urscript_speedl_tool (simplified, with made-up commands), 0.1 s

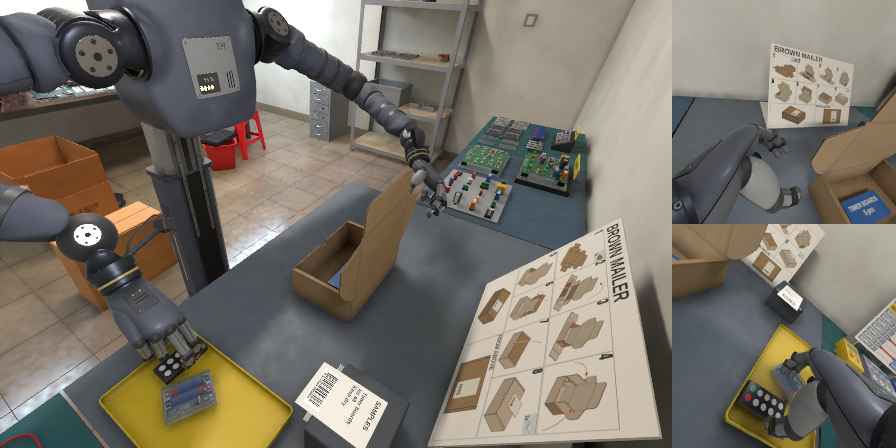R -249 496 321, 3 100 -2, 84 -3 -55, 62, tips 15 8 124, 24 86 125, 6 85 126, -10 41 66, -21 39 60. L 235 429 695, -43 64 -64, -83 0 55, 50, tips 15 -15 125, 24 -79 126, 6 -79 125, -10 -40 66, -22 -39 60. Base. Camera 557, 3 58 82, 100 -5 0

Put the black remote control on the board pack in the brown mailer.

right: speedl(in_tool([0.005, -0.021, 0.081, 0.00, 0.00, 0.17]), a=5)
right: rq_move(116)
right: set_thumb([0.000, 0.000, 0.000])
right: set_index([0.000, -0.010, 0.000])
right: set_middle([0.000, -0.010, 0.000])
right: set_ring([0.000, 0.000, 0.000])
right: set_little([0.000, 0.000, 0.000])
left: speedl(in_tool([0.000, 0.000, 0.000, 0.00, 0.00, 0.00]), a=5)
left: rq_move(123)
left: set_thumb([0.000, 0.000, 0.000])
left: set_index([0.000, 0.000, 0.000])
left: set_middle([0.000, 0.000, 0.000])
left: set_ring([0.000, 0.000, 0.000])
left: set_little([0.000, 0.000, 0.000])
set_base([0.000, 0.000, 0.00])
